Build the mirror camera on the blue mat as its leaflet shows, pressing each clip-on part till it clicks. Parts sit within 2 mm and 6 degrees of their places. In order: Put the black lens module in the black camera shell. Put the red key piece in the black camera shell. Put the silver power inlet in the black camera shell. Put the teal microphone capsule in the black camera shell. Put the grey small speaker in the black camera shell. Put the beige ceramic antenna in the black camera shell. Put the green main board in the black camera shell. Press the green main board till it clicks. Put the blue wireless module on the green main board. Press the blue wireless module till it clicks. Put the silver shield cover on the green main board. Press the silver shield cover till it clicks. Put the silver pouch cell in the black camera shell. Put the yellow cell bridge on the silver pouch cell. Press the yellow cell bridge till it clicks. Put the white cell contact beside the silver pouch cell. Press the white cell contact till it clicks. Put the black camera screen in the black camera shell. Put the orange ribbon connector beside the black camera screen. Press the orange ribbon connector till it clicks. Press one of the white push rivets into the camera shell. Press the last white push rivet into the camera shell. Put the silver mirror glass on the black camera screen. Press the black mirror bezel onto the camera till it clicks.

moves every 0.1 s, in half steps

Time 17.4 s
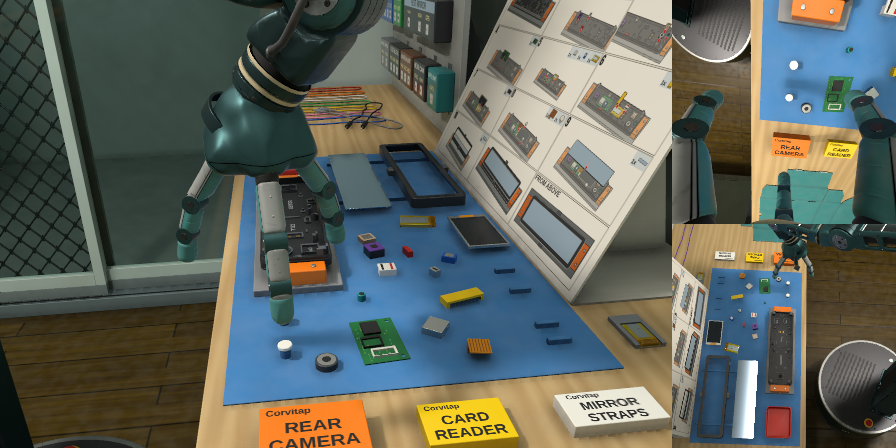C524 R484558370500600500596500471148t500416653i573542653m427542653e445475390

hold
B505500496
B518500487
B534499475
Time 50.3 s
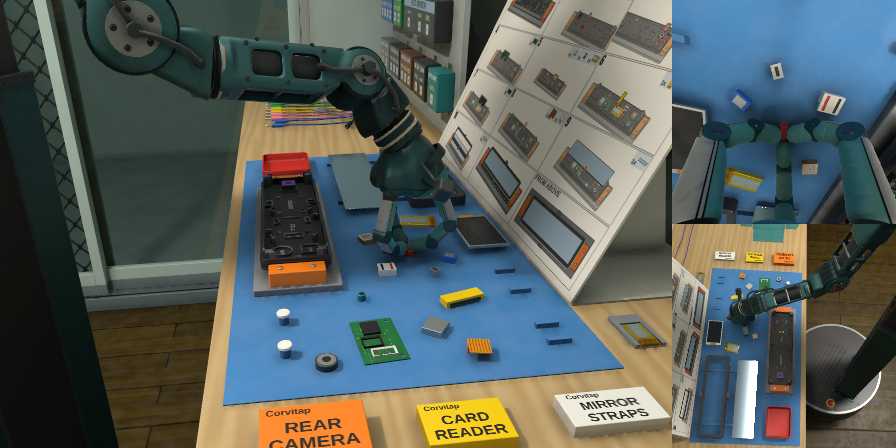C524 R523587430500600500401500516009t500487637i511507637m489506637e448510408

hold
R500494500t500503499i497498498
R500486500
R499472502t500502499i498499499m501500500
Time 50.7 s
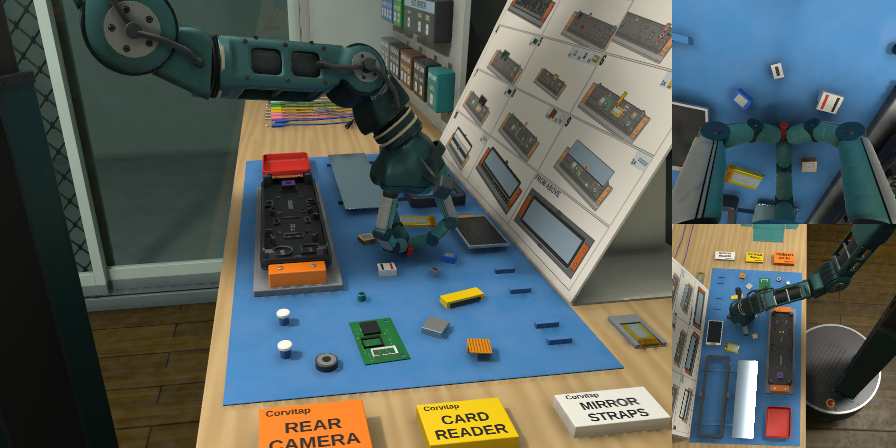C524 R523585430500600500401500516008t500487636i511506636m491505635e447510408

R496458502
R483454513499502502500
R456460529500506504500
R434470541497510508500
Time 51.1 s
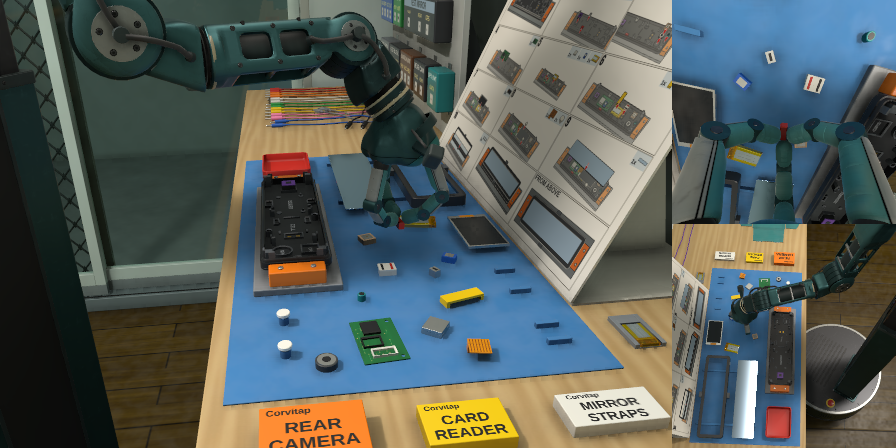C524 R518576434499600500402499519008t500487636i511506637m491505635e443511407

R422478550498510511500
R416484556498512511500t500503498i497498498m501499499
R413488556498512511500
R416492556498512511500
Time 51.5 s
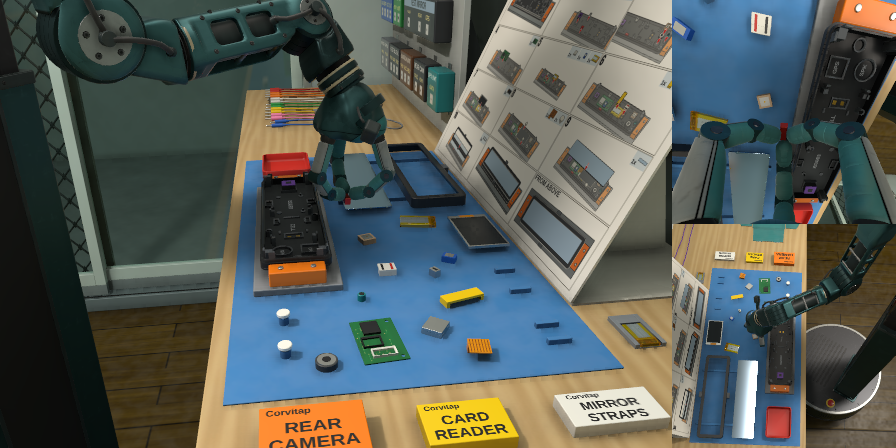C524 R500572445492600499404493527007t500487636i511506637m491505635e437512408

R416498556498512511500m501499499
R421502552498512511500m501499499
R425502548498510511500
R437502541499508509500
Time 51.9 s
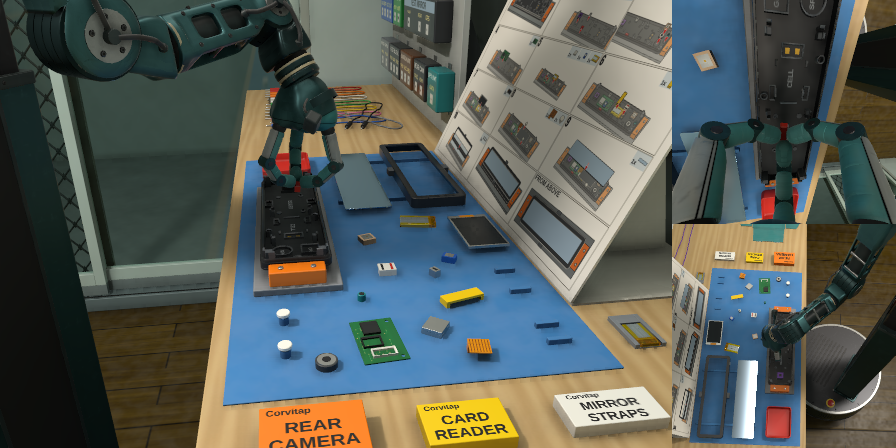C524 R484572455487599498407488534007t500487636i511506637m491505635e435512411

R446504537497508508500
R460510527499506506500
R476522516500504504500t500502499m500499500
R489526507
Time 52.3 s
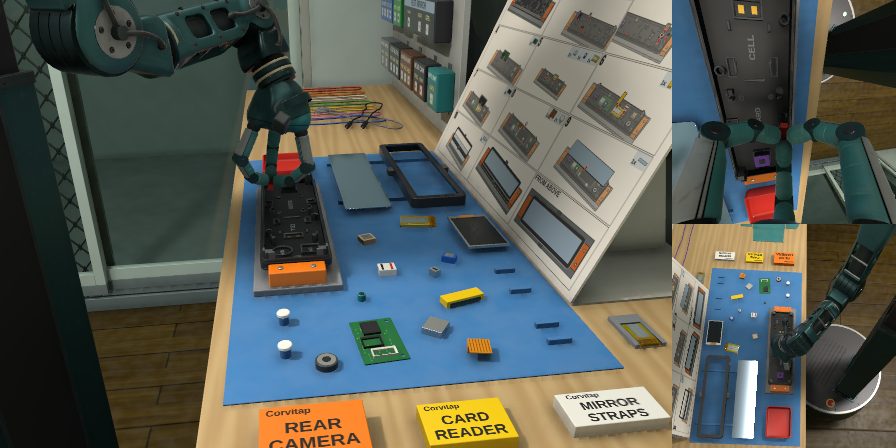C524 R473574463482598497410484540007t500487636i511506637m491505635e434511414

R496520502m500499500
R500512500m500499500
hold
hold
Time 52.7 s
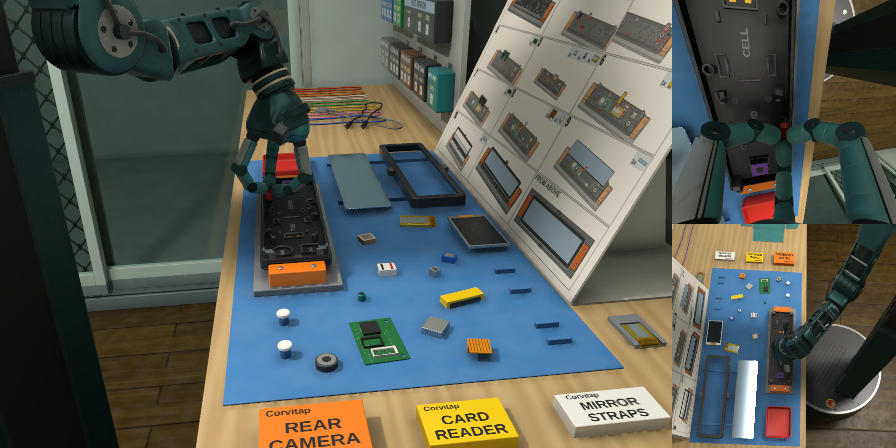C524 R473577463481598497410484540007t500487636i511506637m491505635e435511414

hold
R500504500
R500508500
R500510500
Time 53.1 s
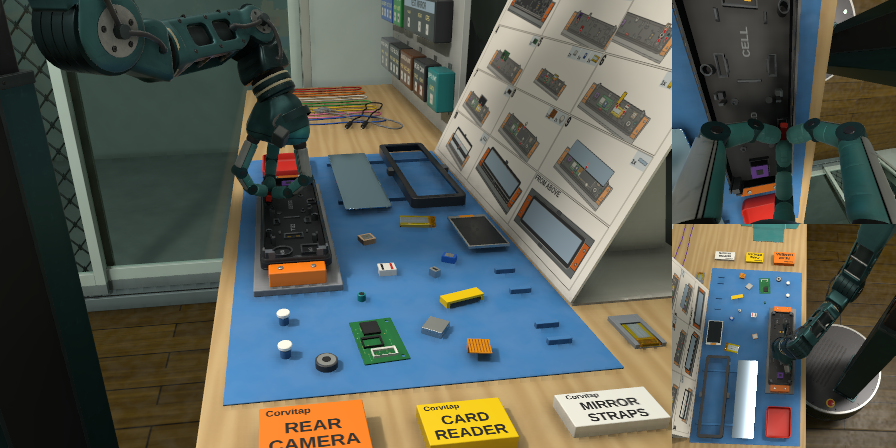C524 R473579463481598498410484540007t500487636i511506637m491505635e435511414

R501512498t500503498i497497498m501499499
R501510498i497497498
R500506500i497497498m501499499
R501502503i497497498
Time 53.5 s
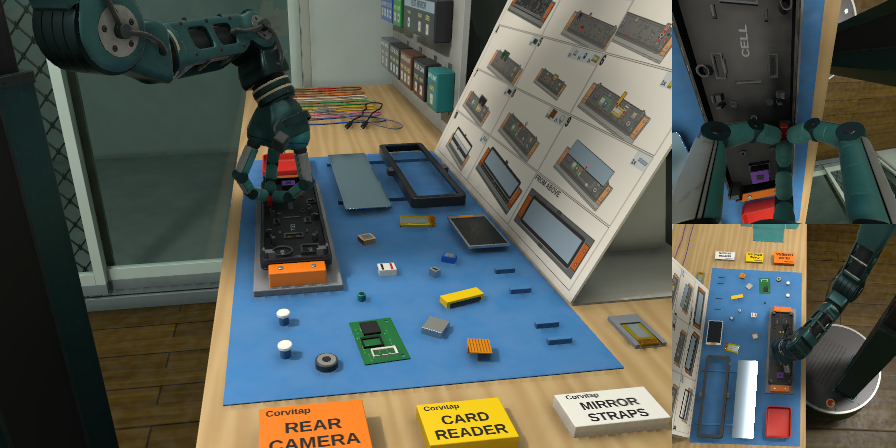C524 R473580463481598498410484540007t500487636i511506637m491505635e435511415

Ri497497498m501499499
Ri497497497m501499499
R502502501i496497497m501499499
Ri496497497m501499499
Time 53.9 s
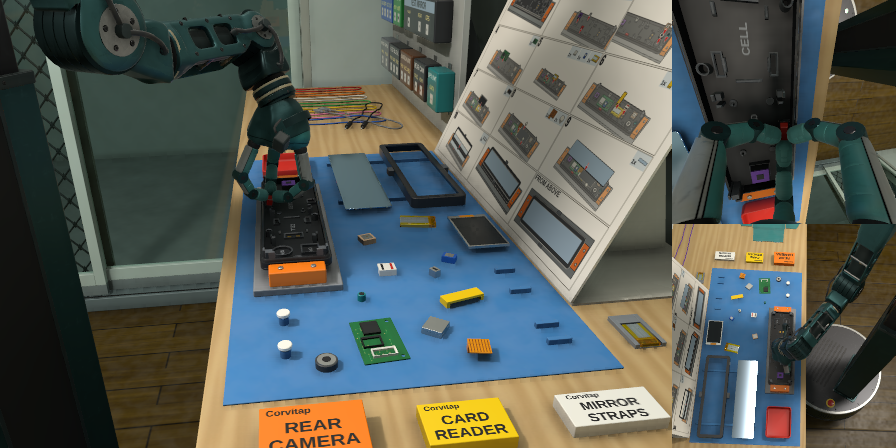C524 R473580463481598498410484540007t500487636i511507637m491505635e435511415

hold
Rt500502499i497497498
R502500501t500501500i499499500m500499500
Rt500499500i501500500m499500500
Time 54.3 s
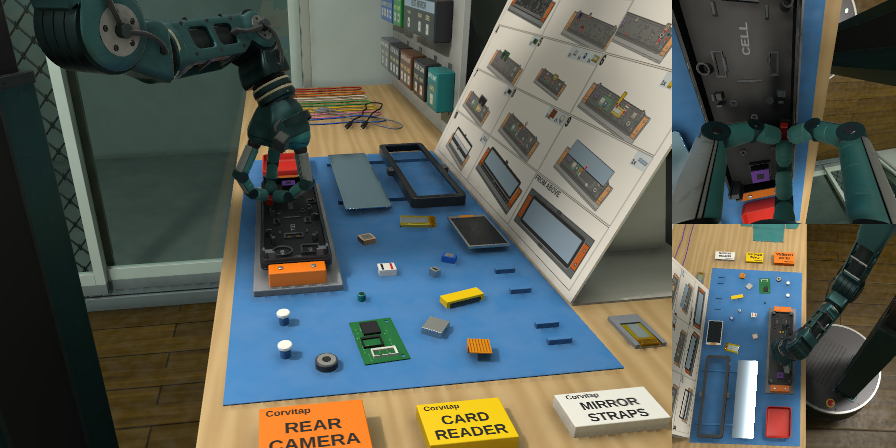C524 R473580463481598498410484540007t500487636i512507637m492505635e435511415

Rt500498500i501501500m499501500
R500500500t500497500i502501500m498501500
Rt500497500i503502500m497502500
Rm496502501
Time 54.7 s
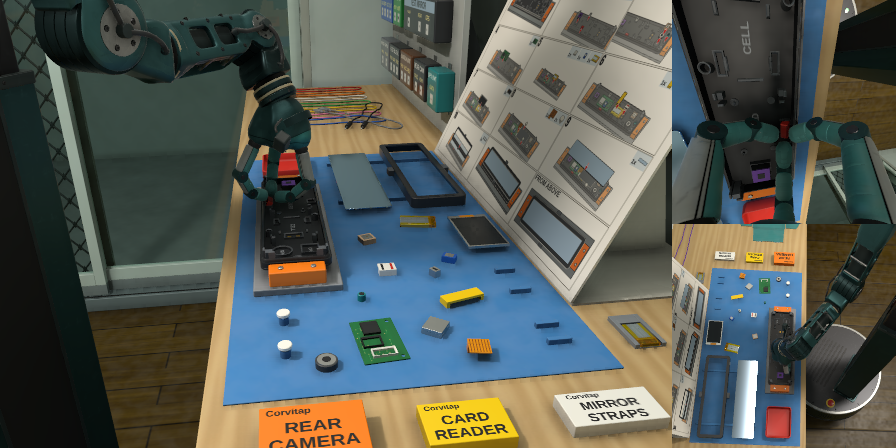C524 R473580463481598498410484540012t500484636i513508637m490506635e435511415

Rm496502501
hold
Rm498501501
R500498500
R500496500
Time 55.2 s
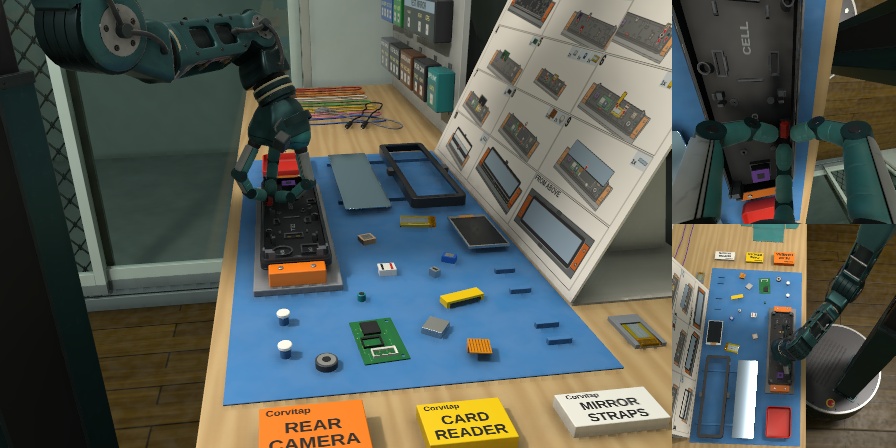C524 R473580463481598498410484540017t500484636i515509637m486508636e435511415

R500492500
R500482500
R500474500
R500474500
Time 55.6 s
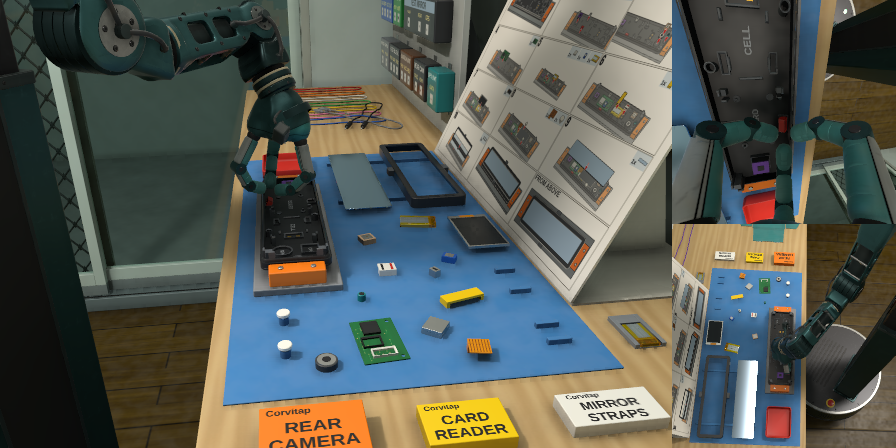C524 R473576463481598498410484540017t500484636i515509637m486508636e435511415

R500478500
R500484500
R500490500
hold
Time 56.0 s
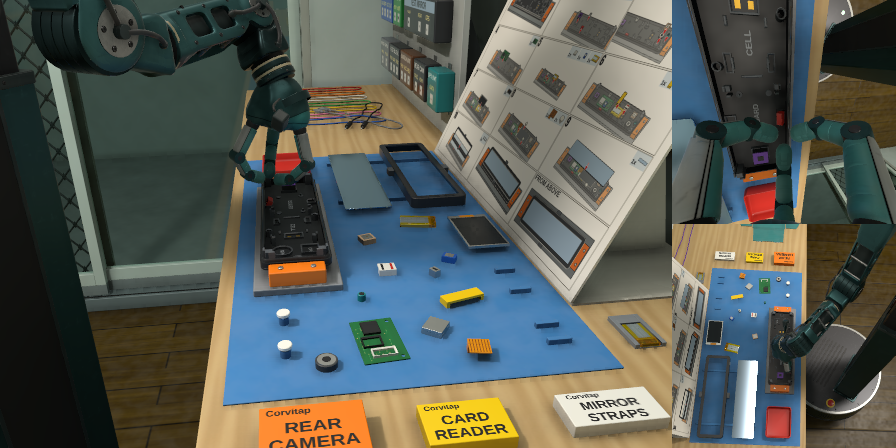C524 R473573463481598498410484540017t500484636i515509637m486508636e435511414

hold
hold
R501502498501498503500
R503506499499500506500
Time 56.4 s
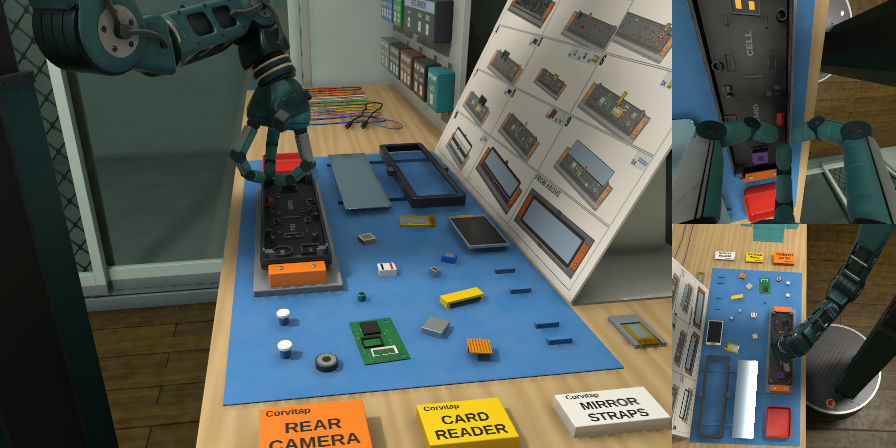C524 R473573463480598497410483539017t500484636i515509637m486508636e435511414

R504512500497500512500
R506514501499500516500
R507516500499500516500
R506516499498500515500
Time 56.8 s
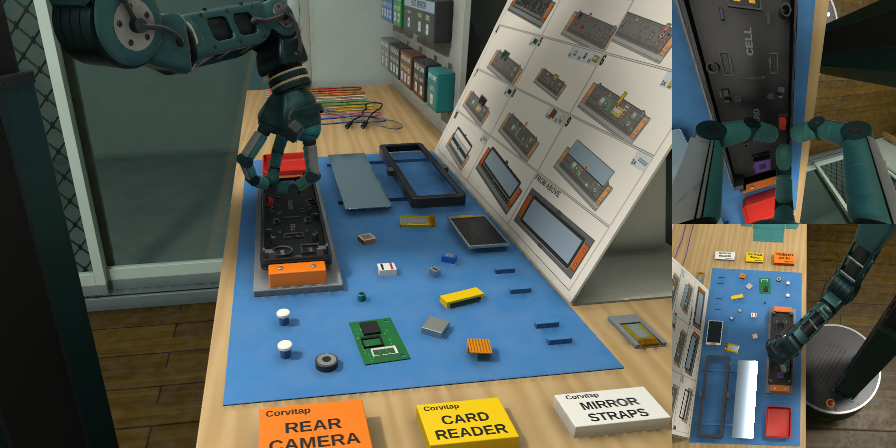C524 R474576463469595496412473540017t500484636i515509637m486508636e439510418

R498518499498500511500
R496520500500500507500
R496516500
R496510500
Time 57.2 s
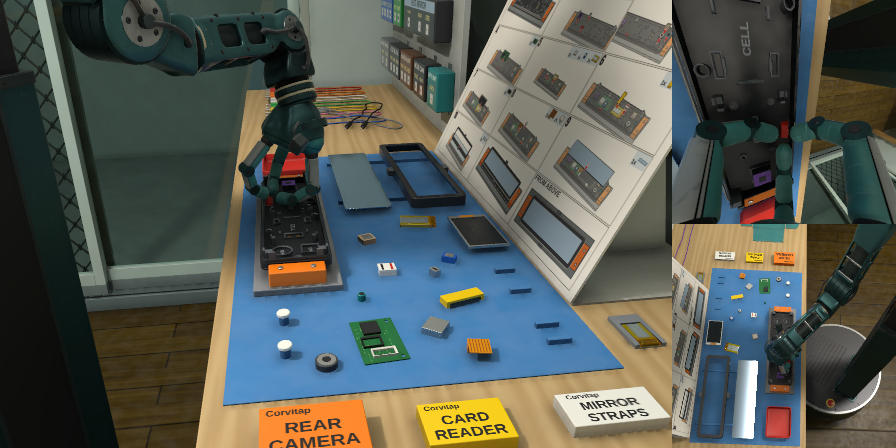C524 R473580463464593496414469540017t500484636i515509637m486508636e441509420

hold
hold
hold
Rt500505500i495497499m504498500
R500500500500502500500
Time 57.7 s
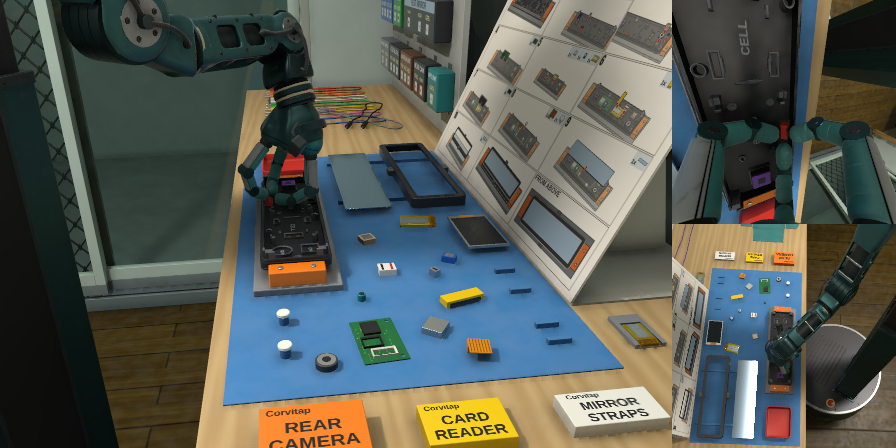C524 R473580463464593496414469540012t500486636i513507636m487507636e440509419

Rt500505500i495497500m504498500
Rt500501499i498499499m502499499
Rt500502498i497498497m502499498
R501498498m502499498
